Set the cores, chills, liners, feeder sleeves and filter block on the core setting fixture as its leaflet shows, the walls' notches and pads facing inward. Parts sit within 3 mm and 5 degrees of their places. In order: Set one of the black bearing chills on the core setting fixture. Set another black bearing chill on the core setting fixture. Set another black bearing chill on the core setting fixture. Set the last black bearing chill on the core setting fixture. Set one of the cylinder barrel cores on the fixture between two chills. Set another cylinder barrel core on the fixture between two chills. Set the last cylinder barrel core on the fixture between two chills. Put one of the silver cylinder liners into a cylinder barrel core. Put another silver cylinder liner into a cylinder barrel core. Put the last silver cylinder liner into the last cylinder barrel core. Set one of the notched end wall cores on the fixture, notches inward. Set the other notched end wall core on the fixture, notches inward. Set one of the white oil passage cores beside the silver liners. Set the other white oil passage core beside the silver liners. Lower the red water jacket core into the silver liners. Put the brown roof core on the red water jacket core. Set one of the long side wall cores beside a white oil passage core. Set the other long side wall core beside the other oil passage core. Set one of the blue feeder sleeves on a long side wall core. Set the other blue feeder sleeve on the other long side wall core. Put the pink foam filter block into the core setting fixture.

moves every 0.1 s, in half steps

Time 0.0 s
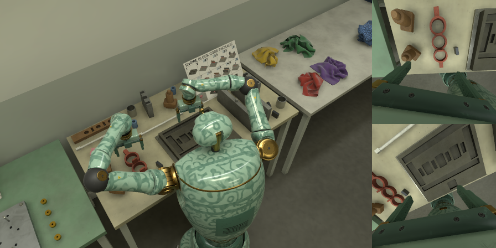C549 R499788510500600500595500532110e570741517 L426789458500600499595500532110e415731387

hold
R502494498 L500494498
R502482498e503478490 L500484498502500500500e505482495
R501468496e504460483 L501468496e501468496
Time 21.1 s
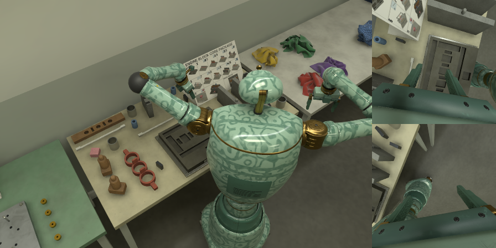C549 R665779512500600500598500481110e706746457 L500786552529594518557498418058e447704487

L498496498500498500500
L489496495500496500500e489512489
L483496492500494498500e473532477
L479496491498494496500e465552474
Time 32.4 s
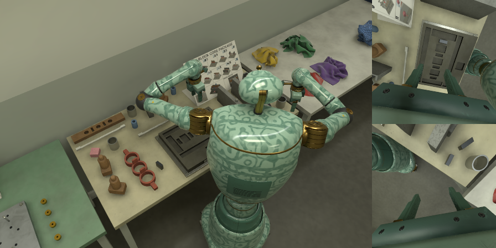C549 R644807547499600497518503598072e685773492 L509784543507600505557500418052e444753509

R468568554502428502500 L461470491490500513500
R469568556502428502500 L473488493491500509500
R467574557502428502500 L488496498
R470576552502432500500
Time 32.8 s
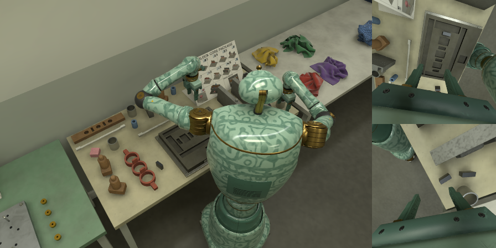C549 R636825560499600497459503591072e670786499 L503780542500600500556499417052e444750508

R475572545502440500500
R480562533504454500500
R487552522504470500500
R496534513504484500500
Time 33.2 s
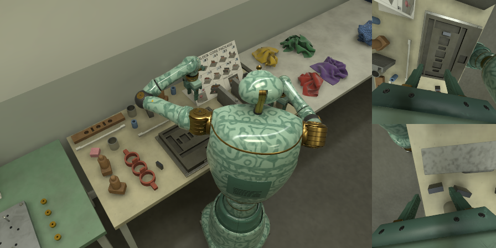C549 R632836566500600497435502576072e657794501 L503780541500600499556499417052e444750508

R499518504
R500506500502498500500
hold
L500500498
hold
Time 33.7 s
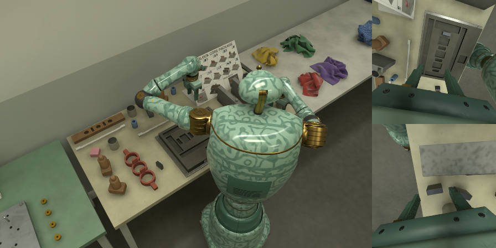C549 R632839567500600499432501573072e656795500 L503780541500600499556499417052e444750508

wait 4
R502498500
hold
hold
hold
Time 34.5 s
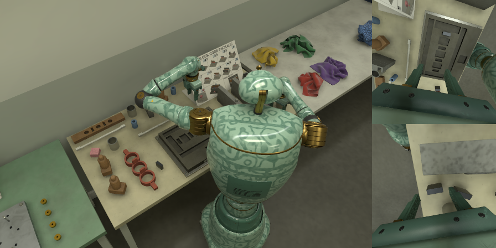C549 R632839567500600499432501573072e656795500 L503780541500600499556499417052e444750508

R498510498502502500500
R498522498502502502500e493514489
R500532498502502502500
R500534498
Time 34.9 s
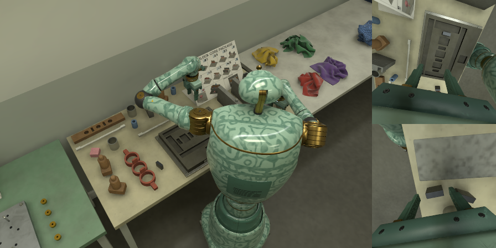C549 R632844567499600500433500574072e655797499 L503780541500600499557499417052e444750508

R500528498
R500520498
R500510500
hold
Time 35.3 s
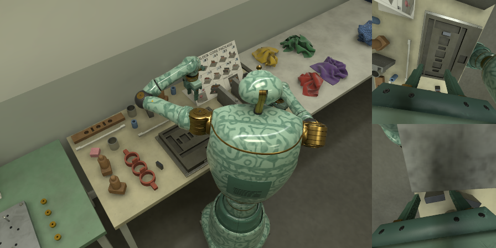C549 R632848567499600500433500575072e654798498 L503780541500600499556499417052e444750508

hold
R500500498500500500460
R500500498
hold
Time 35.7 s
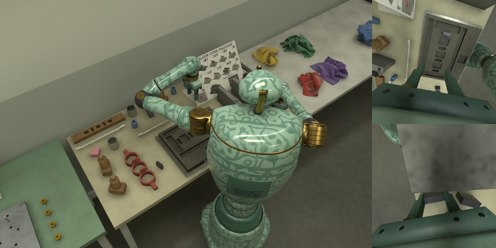C549 R632848567499600500433500575044e654798498 L503780541500600499556499417052e444750508

hold
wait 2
R500482500
R500462500
R498442498502504500500
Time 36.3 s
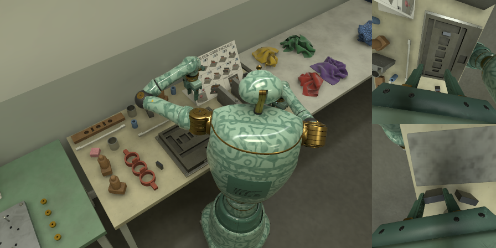C549 R632844567499600500433500574044e655797498 L503780541500600499556499417052e444750508

R493428495500508500500
R487416492500514500500
R480408488500520500500e527454523
R474404485500528500500e538436528
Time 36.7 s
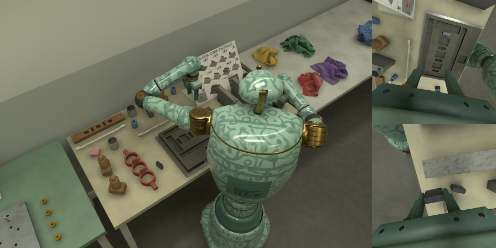C549 R629827565500600501441499581044e660791501 L503780541500600499556499417052e444750508

R472406483498532500500e542420531
R471420481498532500500e538418528
R473430481498532500500
R473448481498530500500
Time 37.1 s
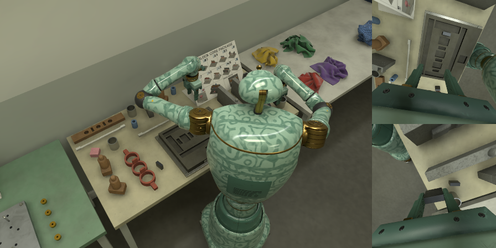C549 R623810562500600501461499592044e667775507 L503780541500600499556499417052e444750508

R476466483498526500500
R485482490500516502500
hold
hold
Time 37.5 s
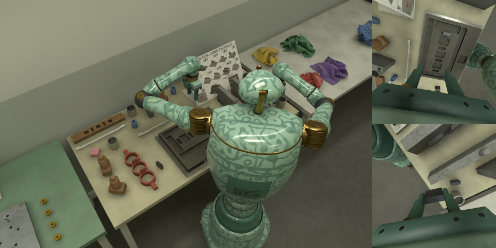C549 R620806559499600501473499596044e668771508 L503780541500600499556499417052e444750508

hold
B500500502
B498502510
B496505522
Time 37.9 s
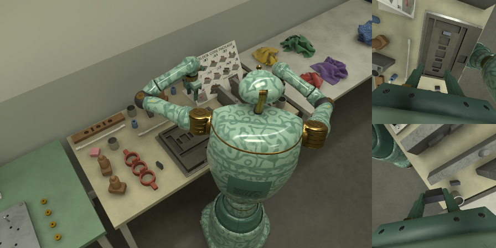C549 R619806560499600501472499596044e667771509 L503780541500600499557499418052e442750506

R498496498500500498500 B494507533
R496496499 B493510543
B491512552
B489513561
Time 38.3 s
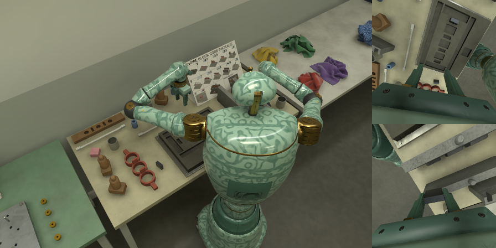C549 R599806563500600500460500592044e653771519 L485780529500600499567499426052e431750488

B487514568
B486516574
B486517578
B485517579
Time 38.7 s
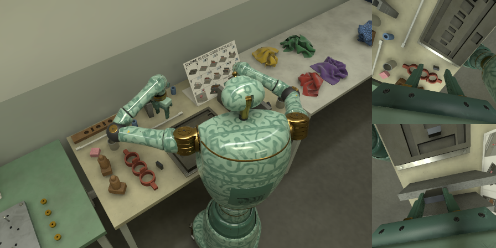C549 R569806563500600500444500583044e627771531 L464780508500600500580499440052e416750453

B485517578
B486517577
B487516574
B487515569
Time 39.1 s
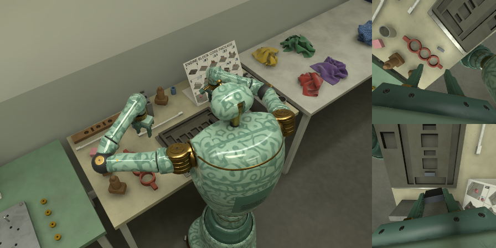C549 R528806553500600500424500565044e597771537 L441780473501600500593499462052e410750413

B488513562
B490512554
B492510545
B494507534
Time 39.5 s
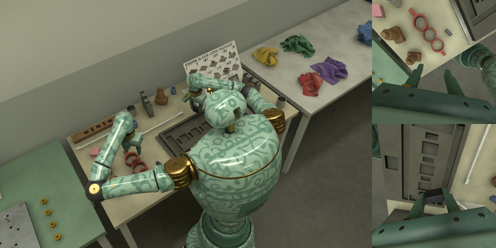C549 R505805542500600500415500552044e575771537 L432780449501600500598499478052e411750384

B496505523
B498503511
hold
hold
